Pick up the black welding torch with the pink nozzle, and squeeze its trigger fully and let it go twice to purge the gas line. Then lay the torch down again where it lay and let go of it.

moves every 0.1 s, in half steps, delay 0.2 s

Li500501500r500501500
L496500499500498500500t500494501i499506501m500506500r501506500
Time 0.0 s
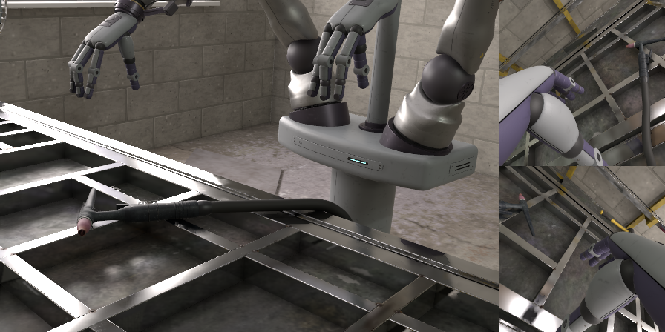C517 R431556556500600499435499424106t516488636i528615637m505616638r482616634 L537538486500600500565500576106t517512636i528385637m505384638r482384634

L490500500500496500500t500489501i499511501m500512500r501512500
L477504499500490500500t500488501i499513500m500512500r501512500
L463508498500484502500t500488500i499511500m500512500r501512500
L448518497500476502500t500489500i499510500m500512500r501512500
L434530496500470502500t500489500i499511500m500512500r501512500
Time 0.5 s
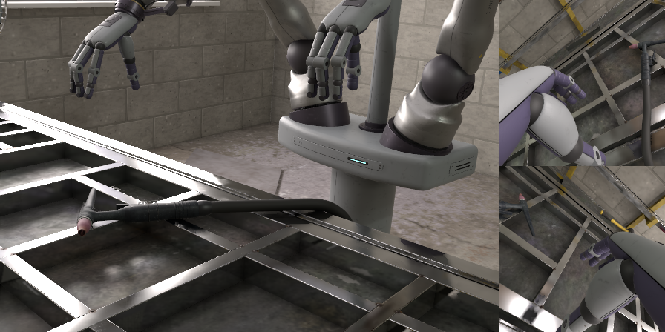C517 R431556556500600500435499424106t516488636i528615637m505616638r482616634 L534539486500600500560500580086t517500637i527398638m506396638r484397634

L427542493500468502500t500489500i499511500m500512500r501511500
L423550494500466502500t500498500i500501500m500501500r500504500
L421556494500466502500t501486498i500506499m500504499r500504500
L419558495501464504500t500498500i500503500m500503500
L423556494499464504500i500502500m500501500
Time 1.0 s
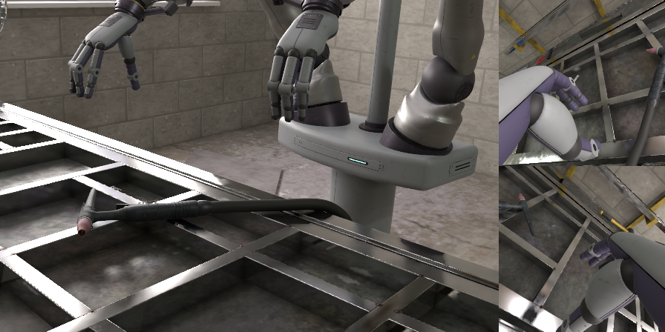C517 R431556556500600500435499424106t516488636i528615637m506616638r482616634 L515549485498600501535500594060t517487637i526410638m506410638r485411634

L423556494498466502500t500490498i499508499m500505499
L421556494500466502500t499500500i500501500m500501500
L421556494500464502500t500502500i500499500
L423556494498466502500
L425556496498468502500
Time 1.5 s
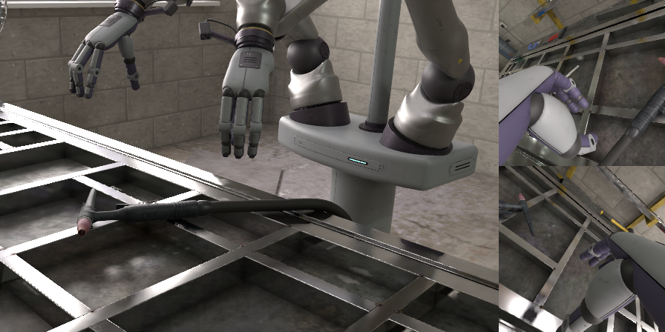C517 R431556556500600500435499424106t516488636i528615637m505616638r482616634 L494564483496600500502500600046t517478636i525417638m506415637r485414634

L434550496500470502500
L444546496500474502500
L458532497498482502500
L473520498498490502500
L487508499498494500500
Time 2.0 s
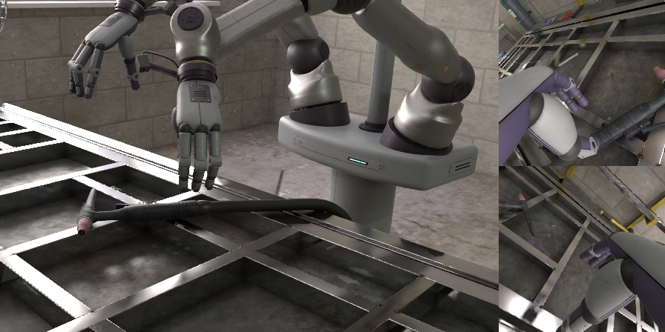C517 R431556556500600500435499424106t516488636i528615637m505616638r482616634 L476578482495600499475499597051t517482637i526415638m505414638r485414634

L496504499
L498500500500500500500
hold
hold
hold
L503500503
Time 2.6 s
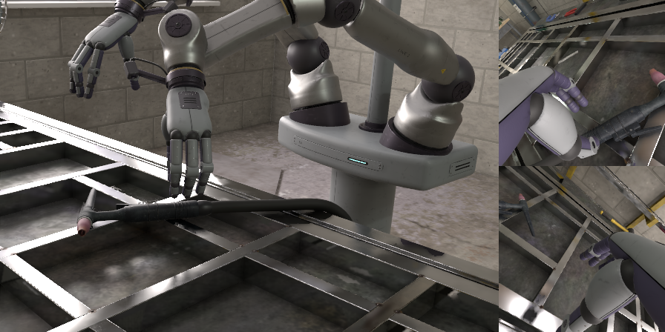C517 R431556556500600499435499424106t516488636i528615637m505616638r482616634 L473580482494600499471500596051t517482637i526415638m505414638r485414634

L504500507500500502500
L504502509
L502510510
L502524510500502502500r500501500
L500538508t500495500i500505500m500505500r500505500
L498542502
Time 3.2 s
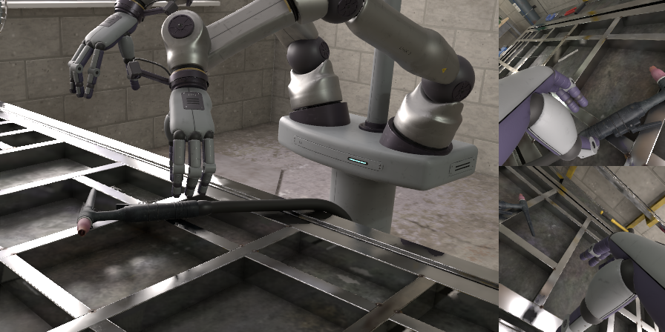C517 R431556556500600499435499424106t516488636i528615637m506616638r482616634 L474580484493600499471499596051t517482637i526415638m505414638r485414634

L498540500i500505500m500505500r500505500
L498532500t499500500i500501500m500501500r500503500
L498522500t500493499i500504499m500502499
Lt500499500i500501500m500501500
Lt500496500i500503500m500502500
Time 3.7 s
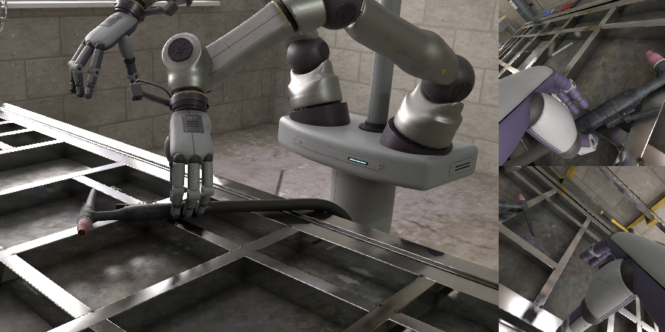C517 R431556556500600499435499424106t516488636i528615637m505616638r482616634 L474590485493600499472499596042t517478637i525420638m506420638r486420634

Lt501490498i499506499m500504499r501506500
Lt500497500i500504500m500504500
Lt500498501i500503501m500504501r501506500
Lt499505501i500502501m500503501r501506500
Li500504500m500504500r500506500
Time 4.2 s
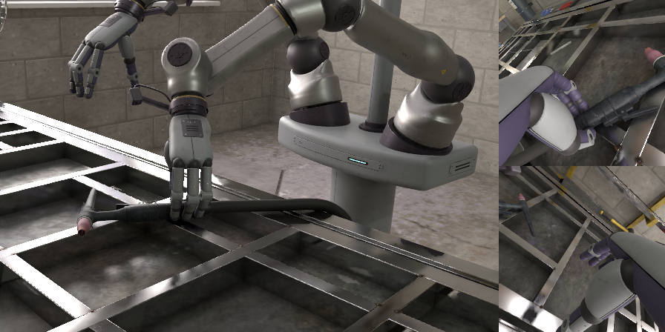C517 R431556556500600499435499424106t516488636i528615637m505616638r482616634 L474592485493600499472499596028t517469635i525426637m505424637r486425634

Li499506500m500505500r501506500
Lm500505500r501506500
Li500505500m500505500r501506500
Li500500499m500505500r500501499
Li500499500m500505500r500499499
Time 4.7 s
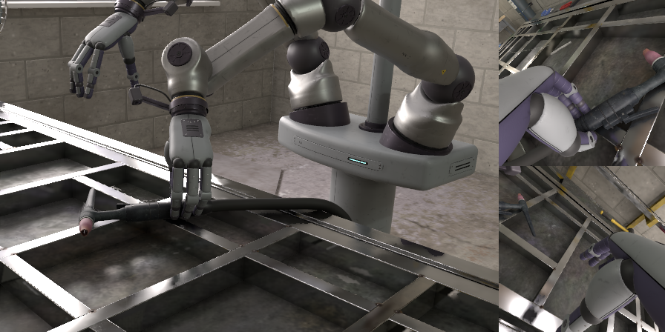C517 R431556556500600499435499424106t516488636i528615637m505616638r482616634 L474591485493600499472499596027t516474637i524431638m505431638r487433634

Lm500502500
Lt501485497i499508498m500503498r500502499
Lt503473493i499516495m500506496r500503499
Lt504465488i498519492m500510494r500504499
Lm500511495
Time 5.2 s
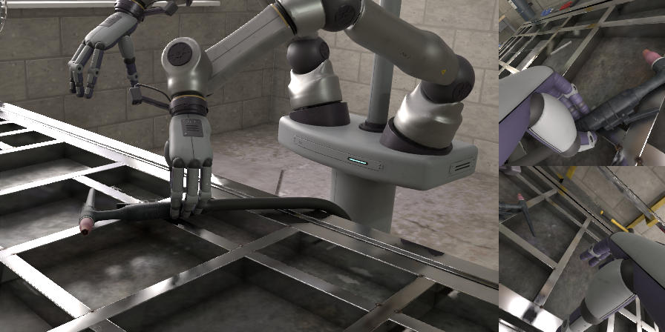C517 R431556556500600499435499424106t516488636i528615637m506616638r482616634 L474591485493600499472499596023t516473636i524433638m505434638r487434633

Li498520492m500512495r500504499
hold
Lr500505498
hold
R500500498t500503501i500497501m500497500r500497500 L500500500
R502500491498496498500t500509501i499491501m500491500r501491500 L500492500
R506502482497492495500t500512501i499489501m500488500r501488500 L498480500
R512504469494488491500t500512500i499490500m500488500r501489500 L499464504500502500500
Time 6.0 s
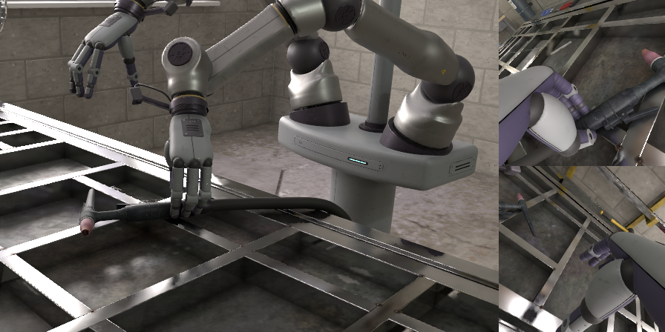C517 R431556556500600499436499424106t516489636i528613638m506614638r483614634 L474591485492600499472499596021t517472636i524434638m505434638r487435633

R517506455489484488500t500510500i499491499m500488500r501489500 L500454508498508500500
R521506446486478484500t500511500i499491500m500488500r501489500 L498450521497516503500t502466488r500502499
R522508440486476483500t500505500i499491500m500495500r500495500 L498448529495524505500
R523508438486476483500t500504500i500496500m500496500r500496500 L498452537495528505500
R523508438486476483500t500502500i500497500 L498460539495530505500
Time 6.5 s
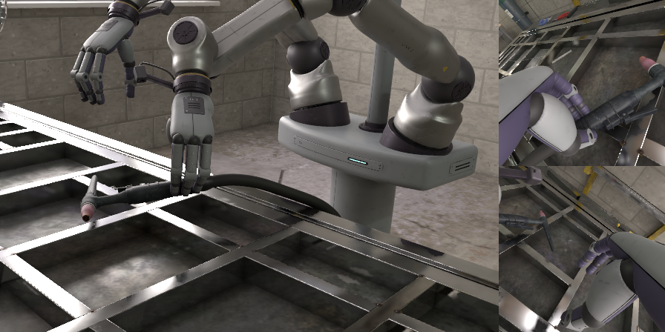C517 R435557545511599491448498415070t517508637i527596638m505594638r484595634 L474581488492600498481500598021t517472637i524435638m505435638r487436633

R523508438486476483500t500506500m500497500r500498500 L499476541495532505500
R525508435484476483500t500501500m500499500 L501488541493534506500
R525512435484476485500t500505500i500497500m500498500 L499496543493534506500
R522514440487478486500t500498500i500500499m500501500 L499498541495532505500
R516514452491484488500m500501500 L499498535497528505500
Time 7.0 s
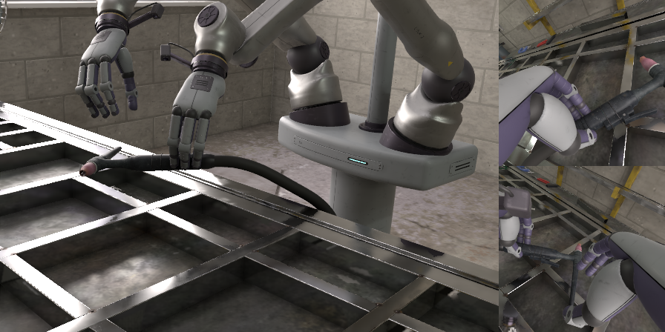C517 R442559527528594483468493406063t517513637i526592638m505591638r484593634 L473574499486599495510506599021t517472637i524435638m505435638r487436633

R513510465494490491500i500501500m500501500 L500498529497524505500
R508508478 L501498516498514502500
L502500508500506500500
R499502496
L500498500500502502500
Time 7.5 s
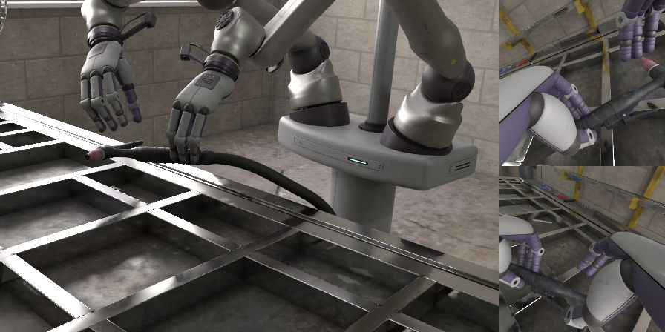C517 R447562517537591482478490403064t516511637i526591638m506592638r484593634 L473574506482598495529510595021t517472637i524435638m505435638r487436632

hold
hold
hold
R506514499
R512530497 Lt500466488i499518493r500501500
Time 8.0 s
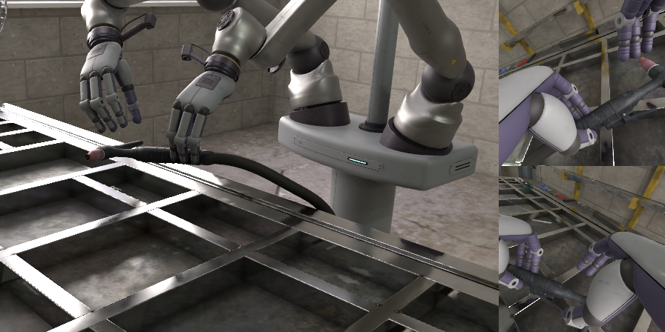C517 R446562516537591481477490403064t516511637i526591638m506592638r484593634 L473575506482598495530510595021t517472637i524435638m505435638r487436632

R518544496
R519548494t500502500i500498500m500497500r500497500
R519544492t500504500i500495500m500495500r500495500
R515534495t500504500m500495500r500495500
R509518496t500504500i500496500r500496500
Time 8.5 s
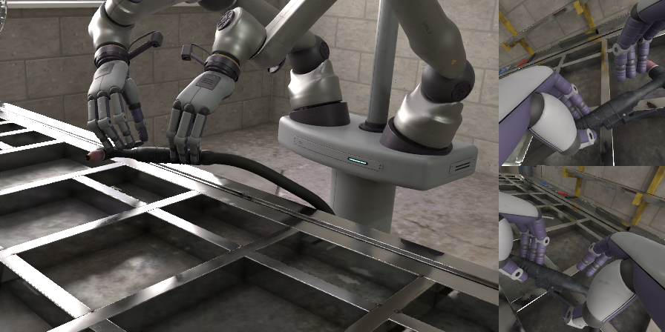C517 R450572515537591482477490403062t517512637i526590638m506590638r485591634 L473575506482598495530510595021t517472637i524434638m505435638r487436633

Rt500506499i500496499m500498499
R500500500t500501500i500499500m500499500
Rt500504500i500497500m500498500r500496500
Rt501514498i499491499m500494499r501493500
Rt500504500i500496500m500496500r500495500
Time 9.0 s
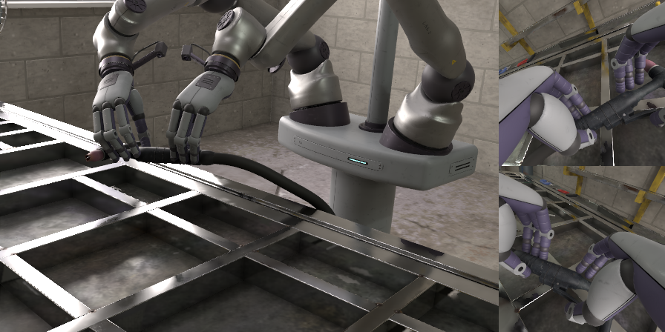C517 R452575514537591481477490403051t517518637i526585638m506586638r485586634 L473575506482598495530510595021t517472637i524434638m506435638r487436633

R500500500t500498500i500501500m500495500r501494500
Rm500496500r501494500
Rm500496500r501494500
Rm500496500r501494500
Rm500496500r500500499
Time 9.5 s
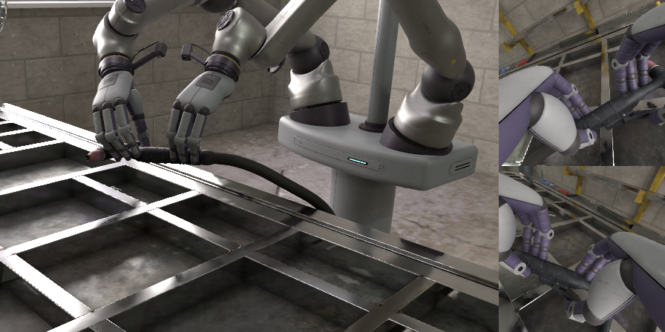C517 R452575514537591481477489403045t517520637i525583638m506578637r486577634 L473575506482598495530510595021t517472637i524434638m505435638r487436633

Rm500496500
Rt500506500i500497500m500499500r500500499
Rt501519497i499490499m500496499r500498500
Rt502531492i499484496m500492496r500497499
Rt502533491i499483496m500489496r500495499
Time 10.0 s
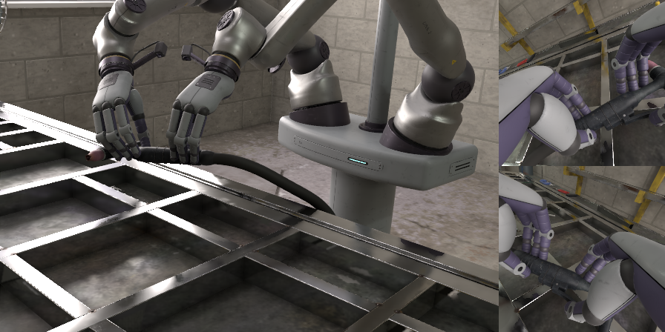C517 R452575514537591481477489403042t517520637i525581638m506576638r486575633 L473575507482598495530510595021t516472637i524435638m506435638r487435633

Rt503529491i498480495m500486496r500494499
Rm500486496
Rr500495499
Rt504530490m500488495r500495499
Rt503523494i499486497m500491497r500497499
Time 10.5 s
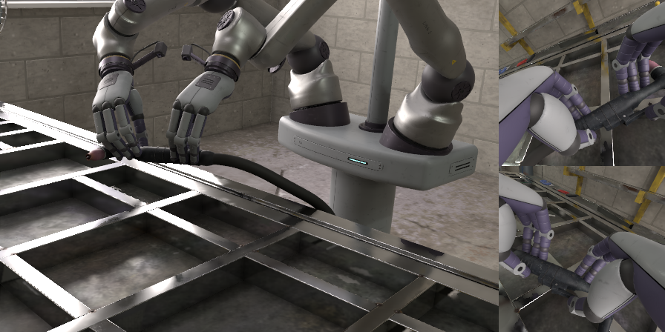C517 R452575514537591481477489403032t516527636i525577637m505572638r486572633 L473575507482598495530510595021t516472637i524435638m505435638r487435633

Rt501508498i500496499m500497499r500499500
Rt499500500i500501500m500501500r500501500
Rt500499500i500501500m500502500r500502500
Rt500500499i500501500m500501500r500502500
Rt499502499i500501499m500501499r500501499
Rt499500499i500504499m500506499r499506499
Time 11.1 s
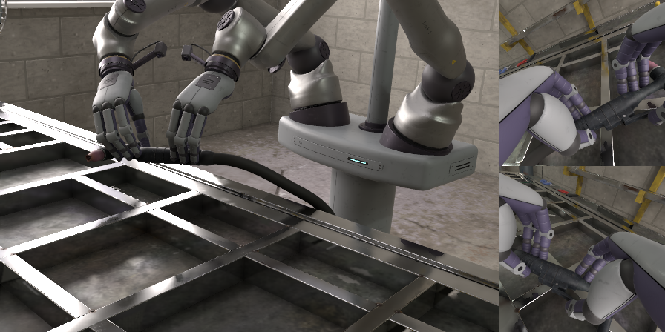C517 R452575514537591481477490403041t517521637i525580638m506576638r486575634 L473575506482598495530510595021t516472637i524435638m505435638r487435633

Rt499495500i501510500m500512499r499512500
Rt499494500i501511501m500512500r499513500
Rt500496500i500505500m500506500r499507500
Rt500505500i500496500m500496500r500496500
Rt500507500m500495500r500495500
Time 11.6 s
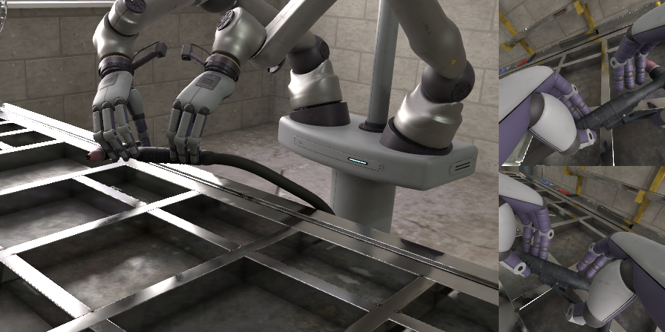C517 R452575515537591481477490403058t516516636i526591638m506588638r485588633 L473575506482598495530510595021t516472637i524435638m505435638r487435633

Ri499495500m500495500r500495500
Rt500499500i500495500m500496500r500495500
Ri500495500m500496500
Ri500496500m500496500r500496500
Ri500496500m500496500r500496500
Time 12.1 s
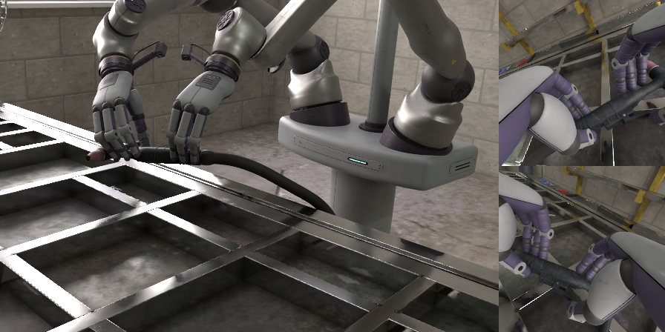C517 R452575515537591481477490403047t516520637i525584638m505582637r486581633 L473575506482598495530510595021t516472637i524434638m505435638r487435633

Ri500496500m500496500r500496500
Ri500501500m500496500r500496500
Rm500496500r500496500 Lt500467488m500512494
Rm500499500r500496500
Rt501513498i499492499m500498499r500499500
Rt502527495i499485497m500495498r500498499
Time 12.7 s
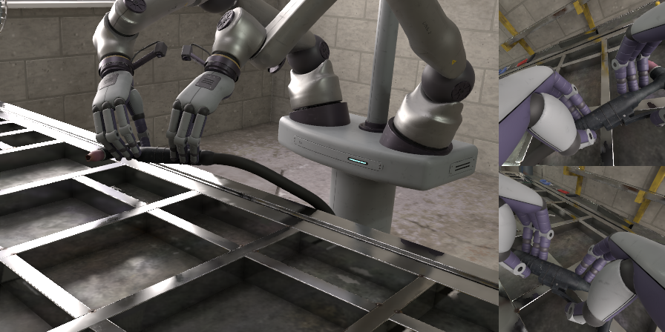C517 R452575514537591481477489403044t516518637i525582638m506575638r486575634 L473575507482598495530510595021t516472637i524435638m505435638r487435633

Rt503535490i498481495m500491496r500495499
Rt503530491m500490496
Rt504527491i498479494m500488496r500494499
Rt504527492
Rr500494498
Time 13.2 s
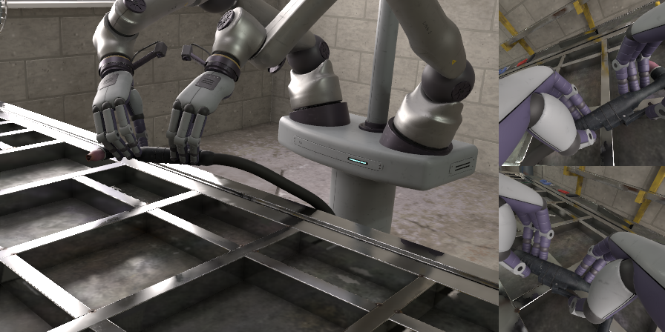C517 R452575514537591481477489403032t516528635i525578637m506573637r486572634 L473575506482598495530510595021t516472637i524435638m505435638r487435633

Rt503529491i498481495m500490497
Rt502523494i499486497m500493498r500496499
Rt501508498i500495499m500498499r500499500
Rt500499500i500501500m500501500r500501500
Rt500499500i500501500r500502500
Rt500501500i500501500m500501500r500502500
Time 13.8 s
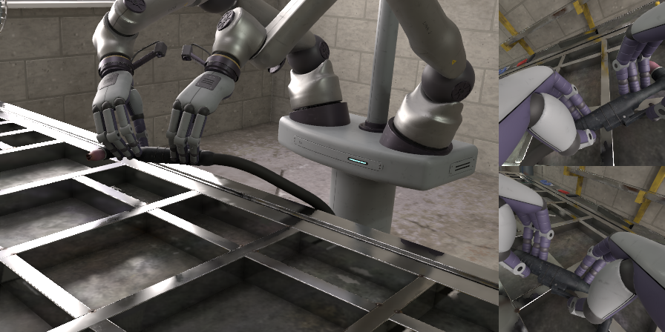C517 R452575514537591481478489403032t516526636i525577638m506572637r486571634 L473575507482598495530510595021t516472637i524435638m505435638r487435633

Rt499502499i500501499m500501499r500501500
Rt499499499i500505499m500506499r499506499
Rt499496500i501510500m500512500r499514499
Rt500495500i501510500m500512500
Rt500497501i500503501m500506501r499507500
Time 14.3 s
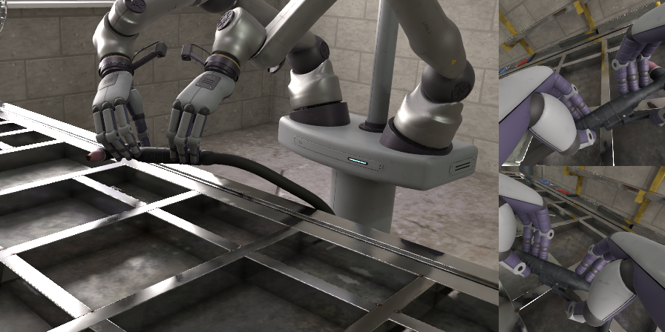C517 R452575515537591481477490403044t517519636i525582637m505577637r486576634 L473575506482598495530510595021t516472637i524435638m506435638r487435633

R500498500t500498500i500500501m500502500r500502501
R496490501t500494500i500504500m500506500r499506501
R493480504t500493500m500507500r499507500
R489472506 L500498500500500500500
R486466509 L499496496500498500500
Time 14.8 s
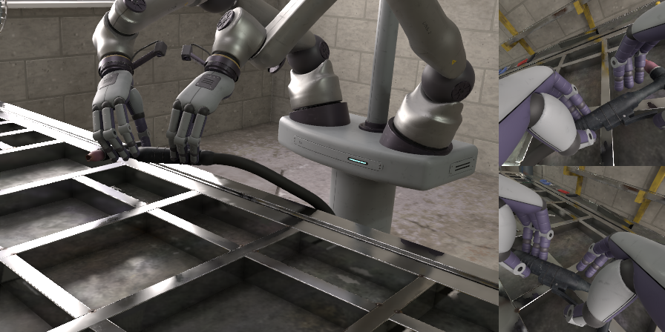C517 R451574515537591482477490403060t516513637i526590638m505590638r485590634 L473575506482598495530510595021t516472637i524435638m506435638r487435633

R487460517 L498496490502494500500
R491460526 L498498482503488497500
R499464535 L498498474503482497500
R507472541 L499498467505476497500
R512474545 L498498464505474495500
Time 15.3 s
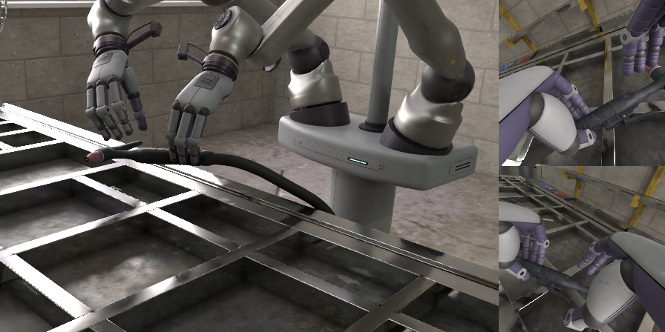C517 R449565518537591481477489403070t516508637i526594638m505595638r484595634 L473574504483598495525509596021t516472637i524435638m506435638r487435633

R512476545 L496500462505474495500
R514476544 L498508464505472497500
R514478544 L498516462505472497500
R510482535 L498526462505474495500
R505486525 L498532464505474495500
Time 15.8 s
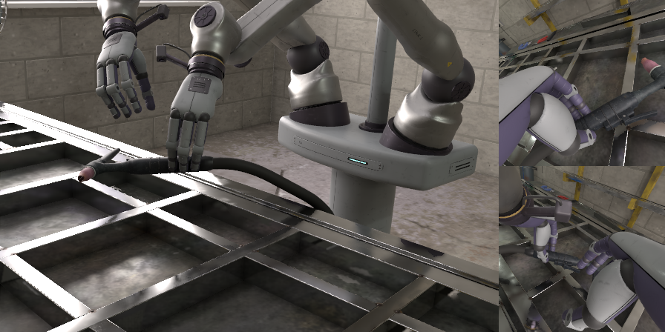C517 R451558530537591481477489403070t516508637i526594638m505595638r484595634 L473576495488599497501503600021t516472637i524435638m505435638r487435633

R503492514 L500534469503478495500
L499532478502484498500
L499534484502490500500
L498532492500494500500
L500528498
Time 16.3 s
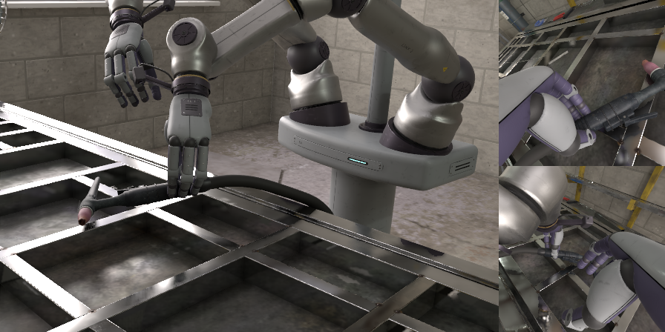C517 R453555536537591481477489403070t516508637i526594638m505595638r484595634 L473584486492600500480499598021t516472637i524435638m505435638r487435633

L500520500
L500514500t502467488m500513493
L498510500
hold
hold
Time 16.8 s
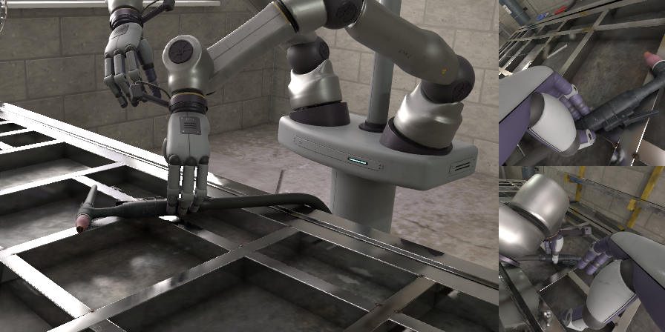C517 R453555536537591481477490403070t516508637i526594638m505595638r484595634 L473591485492600499477499597021t515472636i524435638m505434638r487435633

hold
hold
hold
hold
hold
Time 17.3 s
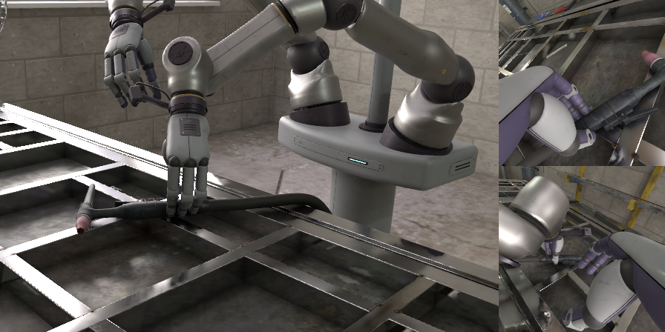C517 R453555536537591481477490403070t516508637i526594638m506595638r484595634 L472591485492600499477499597021t515472637i524435638m506435638r487435633

L500498500500500500500
hold
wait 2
L500498500t503466488m500513493
hold
hold
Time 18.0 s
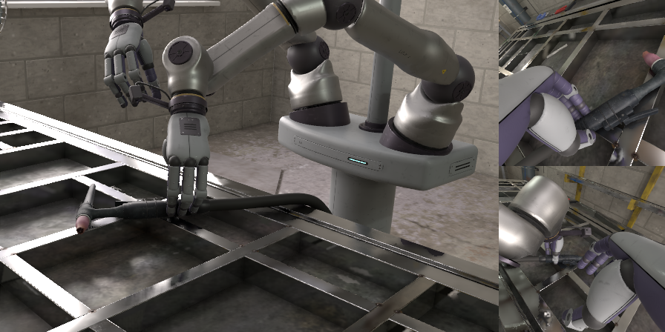C517 R453555536537591481477490403070t516508637i526594638m506595638r484595634 L472591485492600499477499597021t515472637i524435638m506435638r487435633

hold
L500502500t502476493i499512495m500509495r500501500
Lt500493499i500504499m500503499
Lt500501500i500499500m500499500r500499500
Lt500501500i500499500m500498500r500498500
Lt500501500i500498500m500498500r500497500
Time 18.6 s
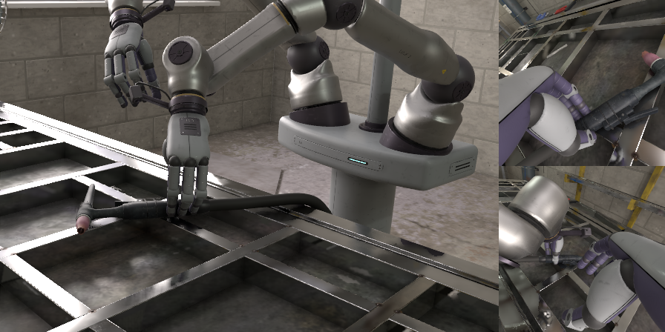C517 R453555536537591481477490403070t516508637i526594638m506595638r484595634 L473591485492600499477499597023t516474637i524434638m506434638r487435633

Lt500501500i500498500m500497500r500497500
Lt500504499i501492500m500492500r499492500
Lt501508499i501487500m500487500r499490500
Lt501505500i501490500r499489500
Lt501500500
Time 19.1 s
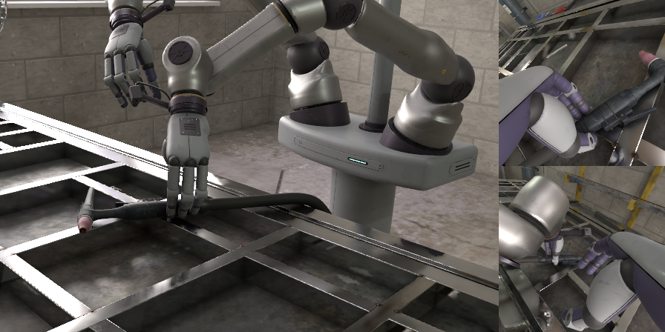C517 R453555536537591481477490403070t516508637i526594638m505595638r484595634 L472591485492600499477499597034t516478637i524428638m506427638r486428633

L500498500t500499500i500497500m500497500r499494500
L500490500t500505500i501492500m500493500r499491500
L502480500t500511500i501487500m500488500r499487500
L502468502t500510500i501489500m500488500r499489500
L504454501502500498500m500493500
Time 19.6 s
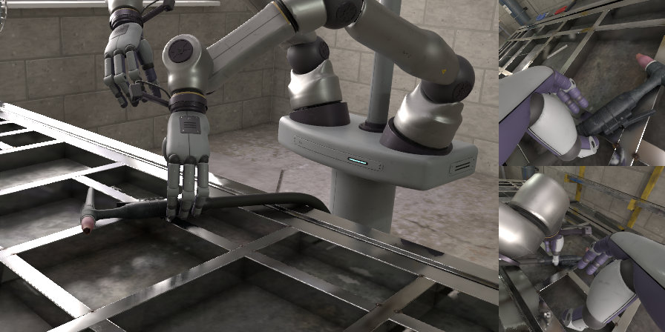C517 R453555536537591481477490403070t516508637i526594638m506595638r484595634 L472590485492600499477499597052t516483637i526415638m506415638r485414633

L502434500
L502424500500500500500i500499500
L500428500
L500438500
L500452500
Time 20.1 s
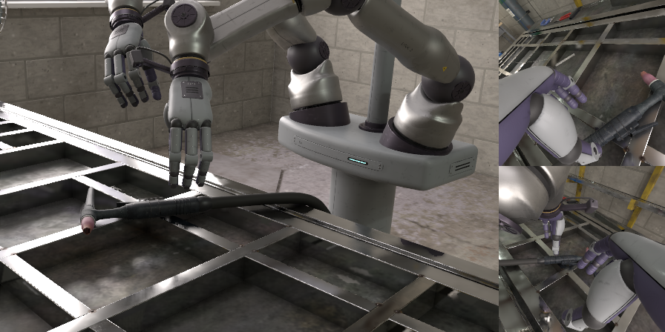C517 R453555536537591481477490403070t516508637i526594638m505595638r484595634 L473574486492600500477499597069t516491636i526406638m506405638r484405633

L500464500
L500482500
hold
hold
hold
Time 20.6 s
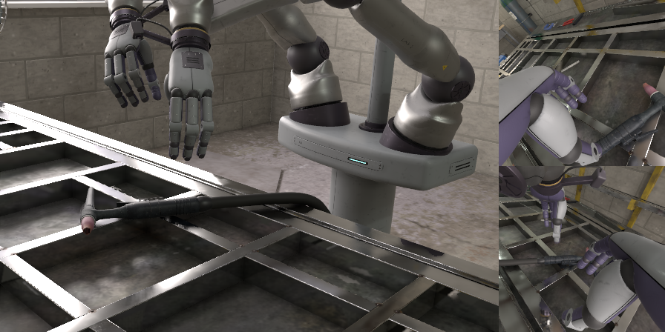C517 R453555536537591481477490403070t516508637i526594638m505595638r484595634 L473564486492600500477499597069t516492636i526406638m506405638r484405633

hold
hold
hold
hold
hold
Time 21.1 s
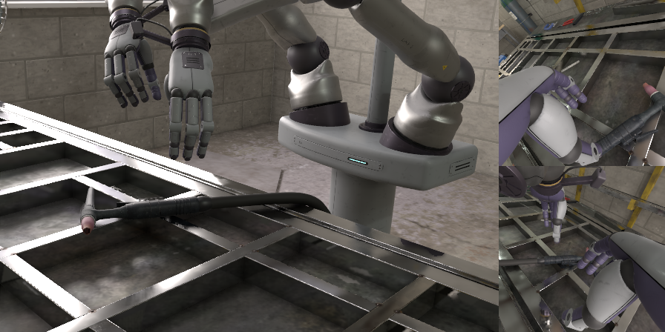C517 R453555536537591481477490403070t516508637i526594638m505595638r484595634 L473564485492600500477499597069t516492636i526406638m506405638r484405633

hold
hold
hold
hold
hold
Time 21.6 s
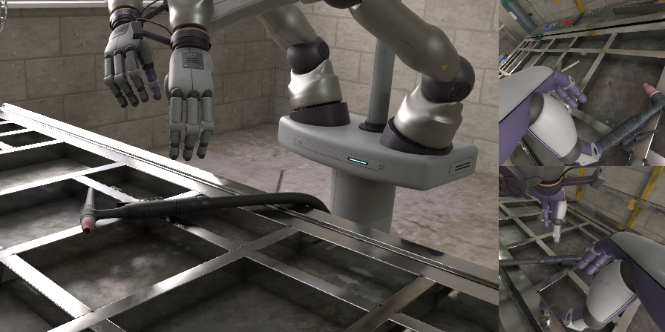C517 R453555536537591481477490403070t516508637i526594638m505595638r484595634 L473564485492600500477499597069t516492636i526406638m506405638r484405633

done
